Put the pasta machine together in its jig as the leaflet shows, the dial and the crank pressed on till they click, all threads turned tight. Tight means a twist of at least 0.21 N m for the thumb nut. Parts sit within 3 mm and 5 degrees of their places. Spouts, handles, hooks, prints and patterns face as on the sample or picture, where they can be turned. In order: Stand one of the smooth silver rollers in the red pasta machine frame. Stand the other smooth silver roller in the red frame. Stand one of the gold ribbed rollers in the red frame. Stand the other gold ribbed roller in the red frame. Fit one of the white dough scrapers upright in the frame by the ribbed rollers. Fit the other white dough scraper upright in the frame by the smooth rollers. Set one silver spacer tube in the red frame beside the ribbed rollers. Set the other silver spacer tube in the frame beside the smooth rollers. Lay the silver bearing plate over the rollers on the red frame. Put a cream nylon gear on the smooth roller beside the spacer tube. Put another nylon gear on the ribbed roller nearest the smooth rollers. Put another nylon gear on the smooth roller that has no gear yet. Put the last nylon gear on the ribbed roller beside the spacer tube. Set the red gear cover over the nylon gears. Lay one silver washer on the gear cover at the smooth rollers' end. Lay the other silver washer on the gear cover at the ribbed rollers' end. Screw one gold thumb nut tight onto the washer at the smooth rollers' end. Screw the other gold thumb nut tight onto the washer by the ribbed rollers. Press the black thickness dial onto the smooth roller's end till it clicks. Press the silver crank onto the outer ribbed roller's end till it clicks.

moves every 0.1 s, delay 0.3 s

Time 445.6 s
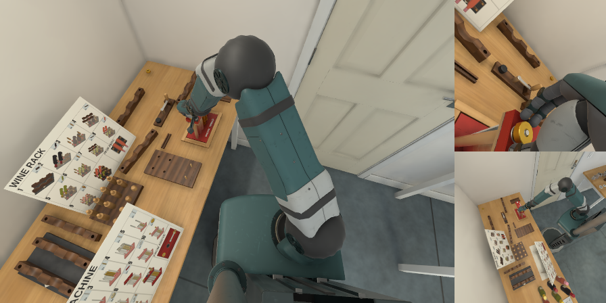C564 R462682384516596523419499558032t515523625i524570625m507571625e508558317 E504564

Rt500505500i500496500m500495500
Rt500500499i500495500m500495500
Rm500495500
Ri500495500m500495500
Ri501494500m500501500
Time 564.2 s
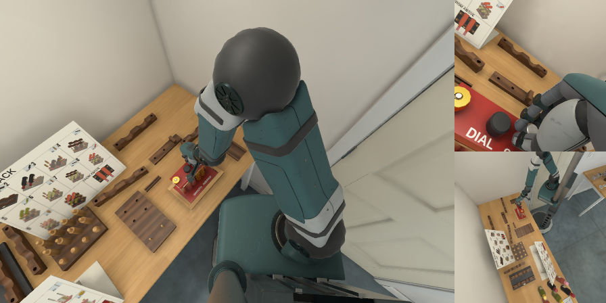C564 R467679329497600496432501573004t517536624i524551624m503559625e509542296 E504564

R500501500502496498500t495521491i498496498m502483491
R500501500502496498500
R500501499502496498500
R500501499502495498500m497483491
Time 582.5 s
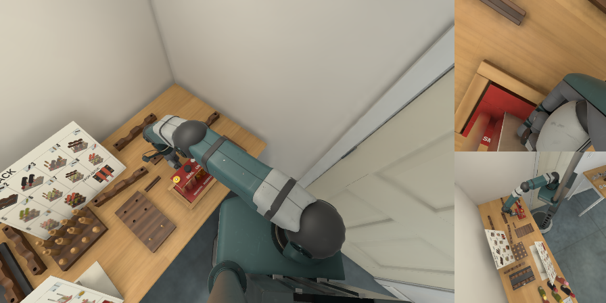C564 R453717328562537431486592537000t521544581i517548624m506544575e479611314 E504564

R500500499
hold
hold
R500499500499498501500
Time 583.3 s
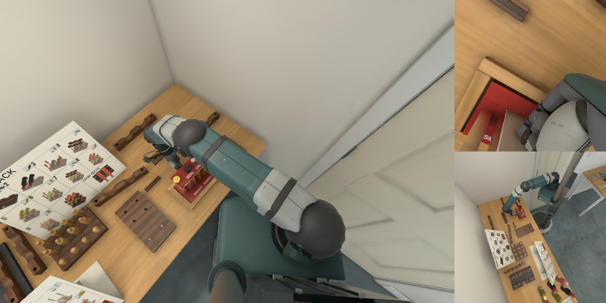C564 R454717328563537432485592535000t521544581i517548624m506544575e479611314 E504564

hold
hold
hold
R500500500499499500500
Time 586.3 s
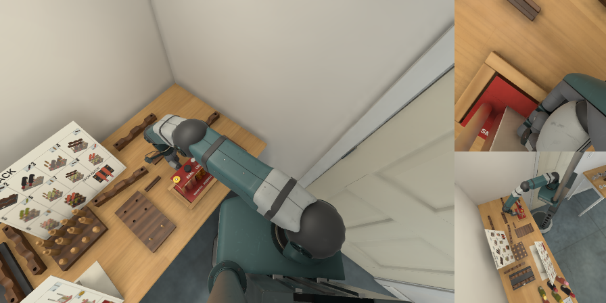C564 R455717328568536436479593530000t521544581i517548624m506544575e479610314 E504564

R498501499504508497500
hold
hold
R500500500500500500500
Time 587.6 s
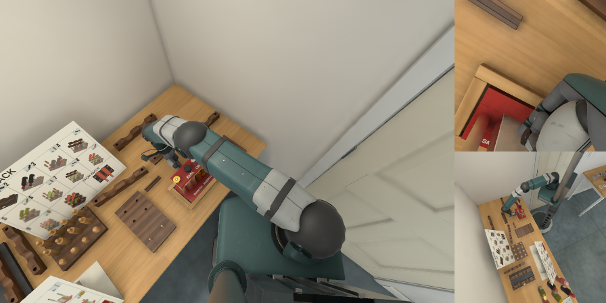C564 R451716329563537432485592536000t521544581i517548624m506544575e479613314 E504564

R499496503496493503500
R499495503496493503500
R499491505496493503500
R501487506497494503500
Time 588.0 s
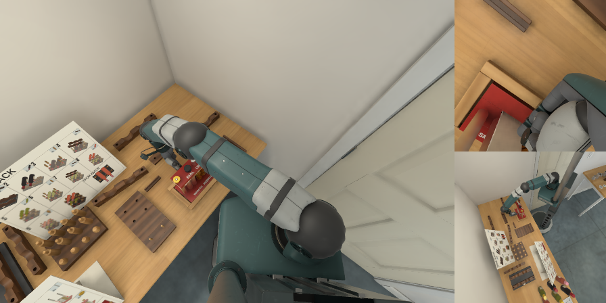C564 R451714331568536437478593529000t521544581i517548624m506544575e479613314 E504564

R505478509498498502500
R508471511499501501500
R508472511500503500500
R506477509
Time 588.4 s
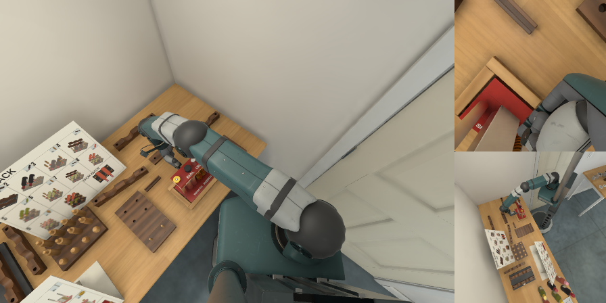C564 R452709333572536441472593523000t521544581i517548624m506544575e480610315 E504564

R503487505
hold
hold
hold
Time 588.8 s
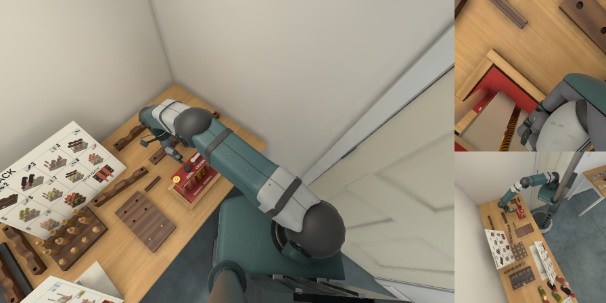C564 R454700337570536438473593524000t521544581i517548624m506544575e482602317 E504564

R500500500500500500500
R501500501500501500500
R509499509500503500500
R518498518500506500500
R525497524500508500500
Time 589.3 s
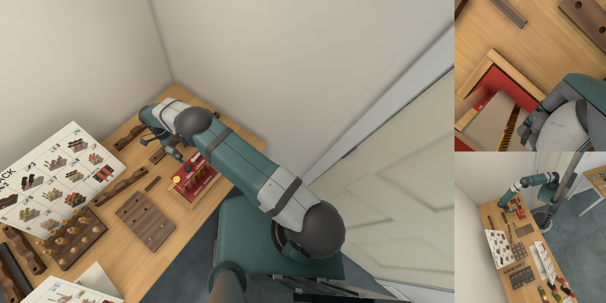C564 R454699337570536438473593524000t521544581i517548624m506544575e482602317 E504564

R526497523500508500500
R524498511500506500500
R520499498500504500500
R517499490
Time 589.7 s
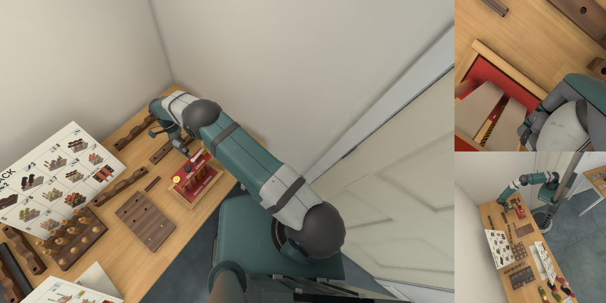C564 R463699345563536431475593526000t521544581i517548624m506544575e488600323 E504564

R514499488
R507500490
R500500493
R496500496500499500500
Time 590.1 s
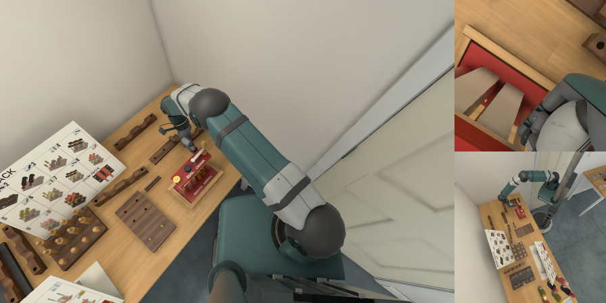C564 R470698343561536429476593527000t521544581i517548624m506544575e491593324 E504564

R495500500
R494500504
R493500506
R494500506
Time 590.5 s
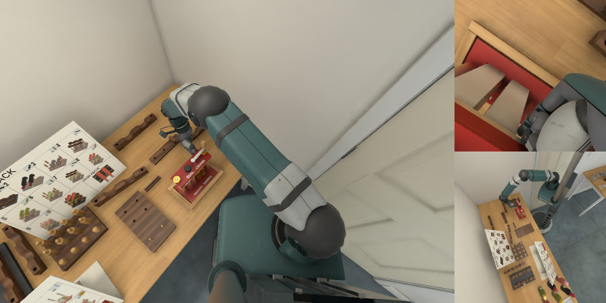C564 R470698342562536430476593527000t521544581i517548624m506544575e491592324 E504564

R495499506
R497500507
R497500507
R493502508500501499500
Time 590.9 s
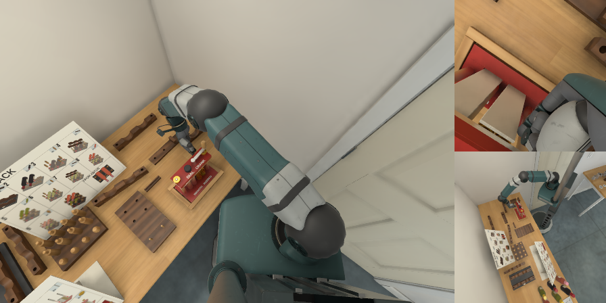C564 R467698344562536430476593527000t521544581i517548624m506544575e490595324 E504564

R489505506501502499500
R489515500503505497500
R492523492504508495500
R493529487505510494500
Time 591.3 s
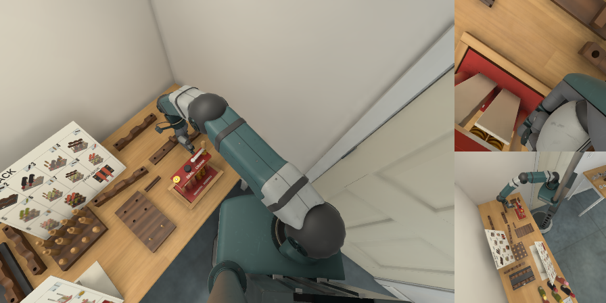C564 R464699347561536429477593528000t521544581i517548624m506544575e489601324 E504564

R494530487506510495500
R498527489504507497500
R504522492502503498500
R506515494
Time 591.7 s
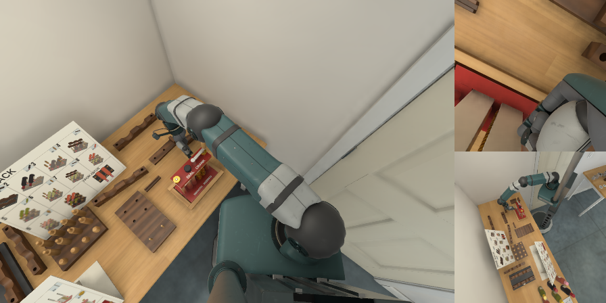C564 R461710343554536424489592536000t521544581i517548624m506544575e487609323 E504564

R506509495
R505503497
R504501498
R502500499500500500500
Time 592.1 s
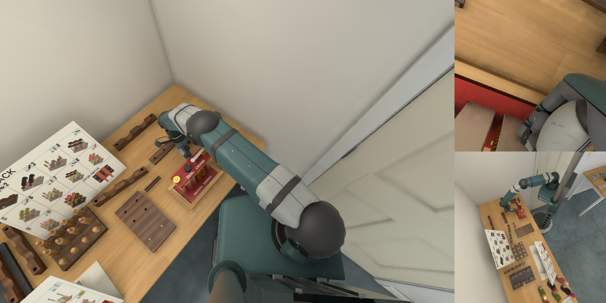C564 R462717340553536423491592538000t521544581i517548624m506544575e486612323 E504564

hold
hold
hold
R501500499500499501500
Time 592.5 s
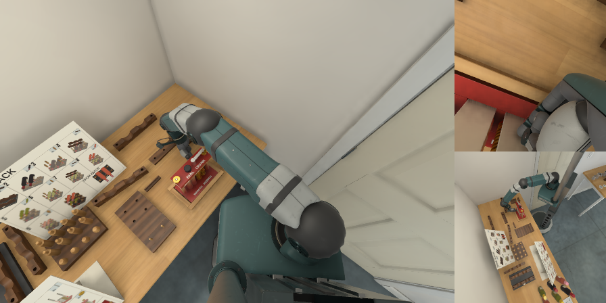C564 R463717339553537423491592538000t521544581i517548624m506544575e487611323 E504564

R501500500499498501500
R501499500499497501500
R501499500499497502500
R501499500499497502500
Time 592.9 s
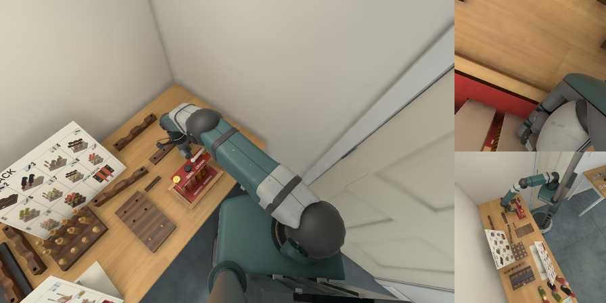C564 R463717339553537424490592537000t521544581i517548624m506544575e487611323 E504564

R501500500498497501500
R501500500
hold
hold
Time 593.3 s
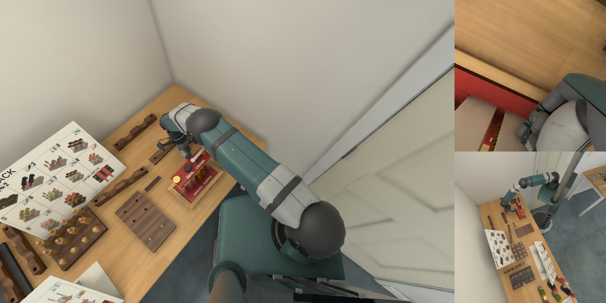C564 R464717339556536426486593535000t521544581i517548624m506544575e487611323 E504564

hold
R500500500500499501500
hold
R501499500500499501500
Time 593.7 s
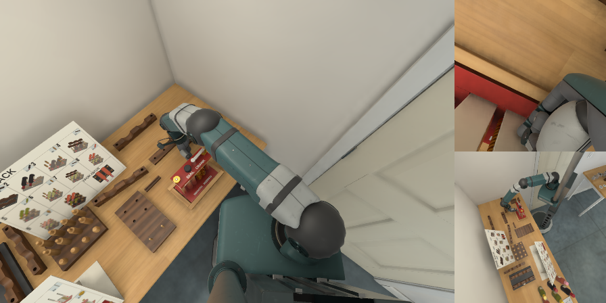C564 R464717339556536426486593534000t521544581i517548624m506544575e487611323 E504564

R501499500499499501500
hold
hold
R500500500500500500500
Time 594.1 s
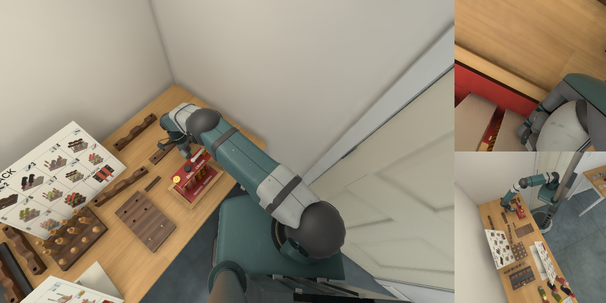C564 R464717339557536427484593534000t521544581i517548624m506544575e487610323 E504564

hold
hold
hold
hold
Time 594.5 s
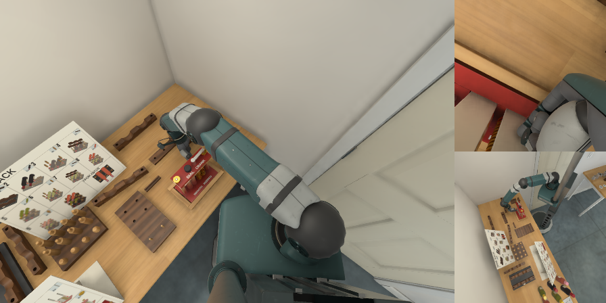C564 R464717339558536427484593534000t521544581i517548624m506544575e487610323 E504564

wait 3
R500500500
R499500500502504498500
R498501500503508496500
R497501500505511495500
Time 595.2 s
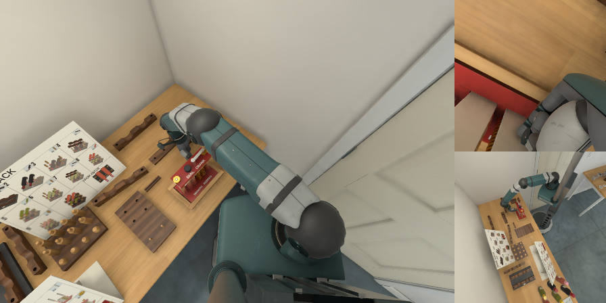C564 R464717339558536427484593534000t521544581i517548624m506544575e487610323 E504564

R497502500505512495500
R498501500504508496500
hold
hold
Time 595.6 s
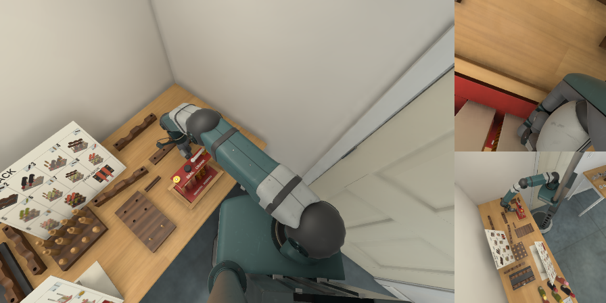C564 R463717339549537421495591541000t521544581i517548624m506544575e487611323 E504564

R498499502500499501500
R496498503499498501500
R496498504498496502500
R498497503497494503500
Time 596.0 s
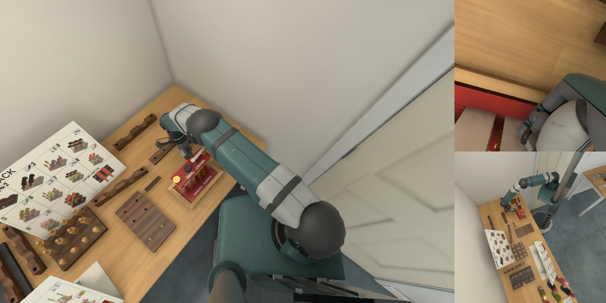C564 R462717339548538421497591542000t521544581i517548624m506544575e487611323 E504564

R498496503497492504500
R498495503497492503500
R499495503496492503500
R499496503496492503500
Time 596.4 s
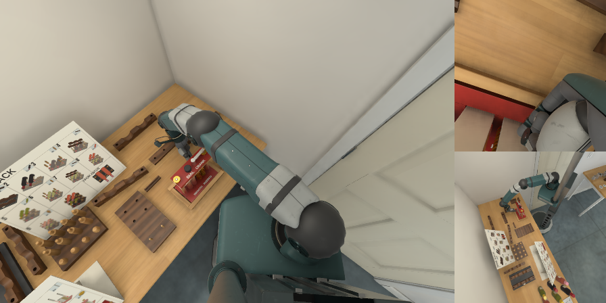C564 R461716341553537423491592538000t521544581i517548624m506544575e486613323 E504564

R499496503497492504500
R499495503497492504500
R500492504497492503500
R501489505497493503500
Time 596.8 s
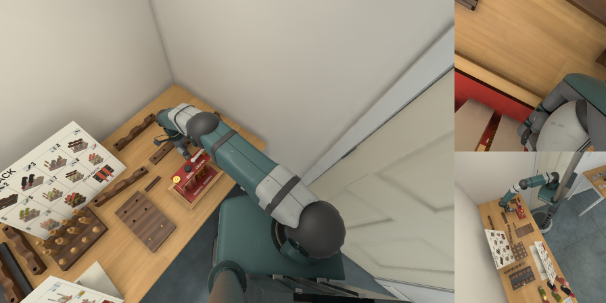C564 R460714342559536428482593532000t521544581i517548624m506544575e486614322 E504564

R504479509498497502500
R507471511499501501500
R508470512
R507476509500502500500
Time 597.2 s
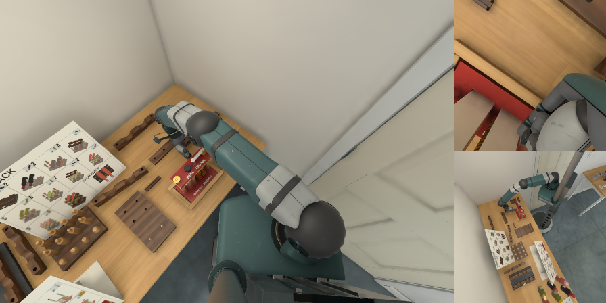C564 R461709345564536432476593527000t521544581i517548624m506544575e487611323 E504564

R504486505
hold
hold
hold
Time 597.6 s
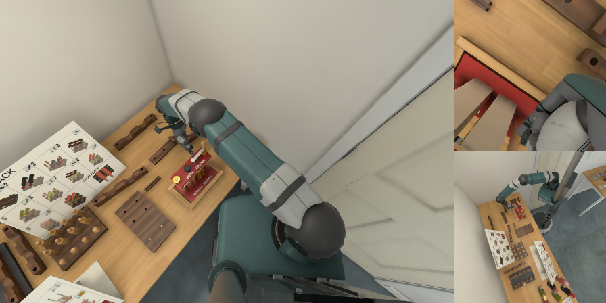C564 R464700348561537430476593527000t521544581i517548624m506544575e490603325 E504564

hold
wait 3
R498491501502500502500
R496481503505500504500
R493469505509500508500
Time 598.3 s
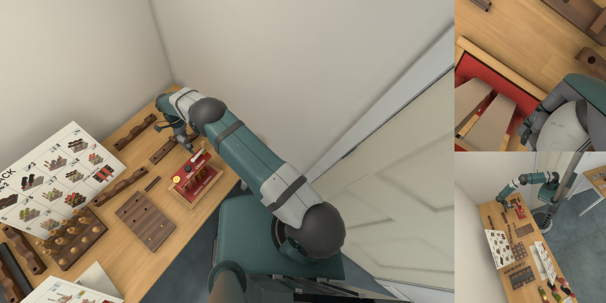C564 R464700348562536430476593527000t521544581i517548624m506544575e489603325 E504564

R492463506511500510500
R491457506513500511500
R491456506513499512500
R491456507513499512500
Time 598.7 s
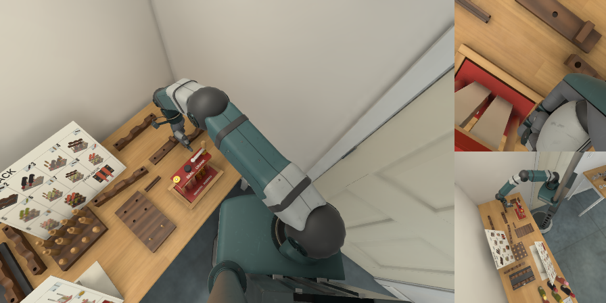C564 R461689350558549435467587537000t521544581i517548624m506544575e491587322 E504564

R492456507513499512500
R492458507512500511500
R492461506511500510500
R494469505509500508500
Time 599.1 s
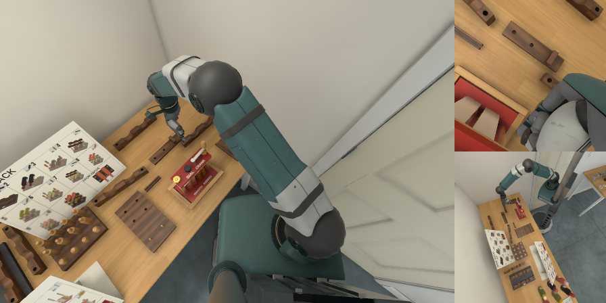C564 R457672354548570447453572552000t521544581i517548624m506544575e497565314 E504564

R496478503506500506500
R498489502503500503500
hold
hold
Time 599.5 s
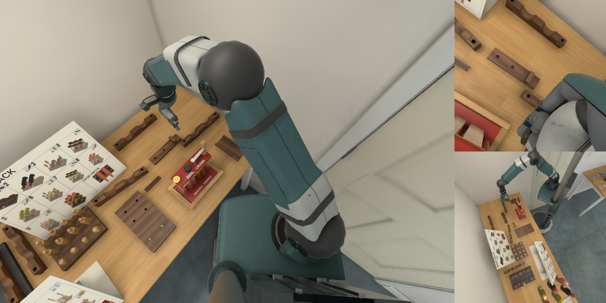C564 R454659356539582457445558561000t521544581i517548624m506544575e503554308 E504564

hold
hold
hold
hold
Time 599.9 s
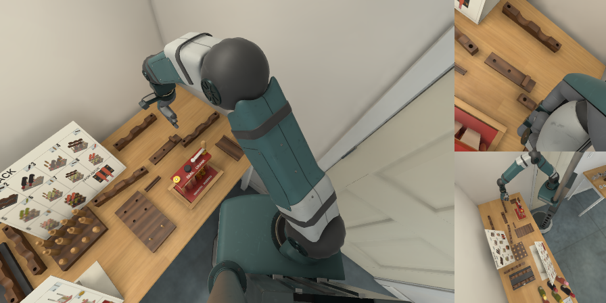C564 R454658356538582458445557561000t521544581i517548624m506544575e504553307 E504564

hold
hold
hold
hold
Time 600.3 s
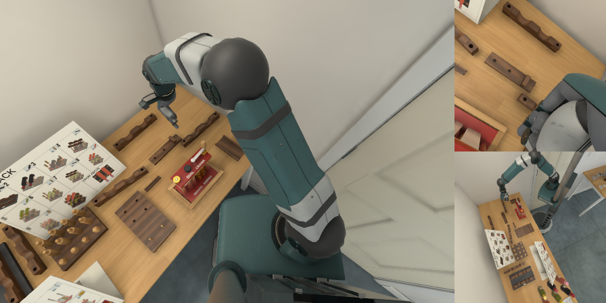C564 R454658356538582458445557561000t521544581i517548624m506544575e504553307 E504564

hold
hold
hold
hold
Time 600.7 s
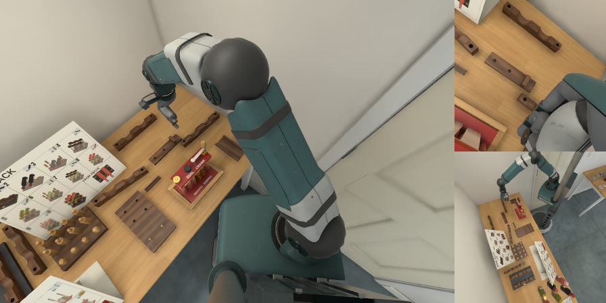C564 R454658356538582458445557561000t521544581i517548624m506544575e503553307 E504564

done
